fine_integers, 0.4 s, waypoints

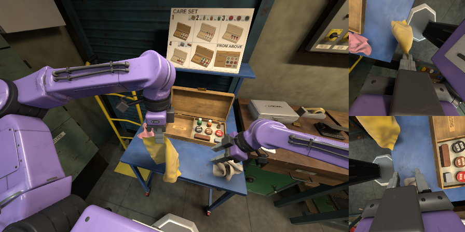R 405 -77 960, 0 50 -87, 100 2 1, 43. L 332 130 1094, -15 -2 -99, -95 -27 16, 2. Base. Camera 129 22 1412, 70 20 -69, 27 -96 0
40542,-7714,96016,-19094,-19479,-5156,4280,33232,12986,109384,24129,-18235,-1660,179,0,0,0

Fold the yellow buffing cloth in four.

40527,-7691,96009,-19093,-19480,-5156,4280,30854,12005,108582,21367,-20394,-2604,0,6,-1,1
